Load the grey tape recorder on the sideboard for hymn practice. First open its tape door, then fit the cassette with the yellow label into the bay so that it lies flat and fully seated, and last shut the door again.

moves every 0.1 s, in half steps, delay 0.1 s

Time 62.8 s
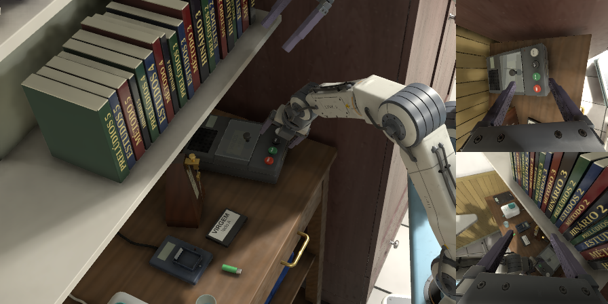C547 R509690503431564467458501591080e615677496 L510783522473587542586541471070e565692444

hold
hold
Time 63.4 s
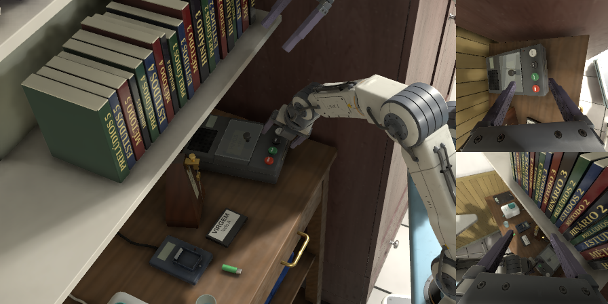C547 R509690503431564467458501591080e615677496 L510783522473587542587541471070e566691444

hold
hold
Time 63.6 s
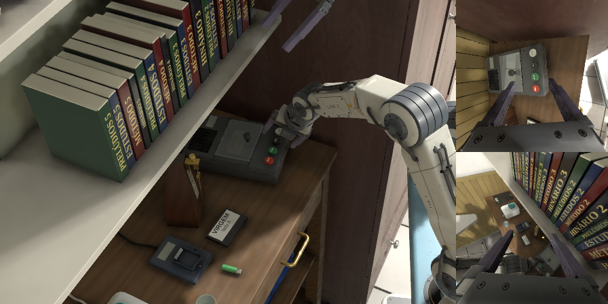C547 R509690503431564467458501591080e615677496 L510783522473587542587541471070e566691444

done
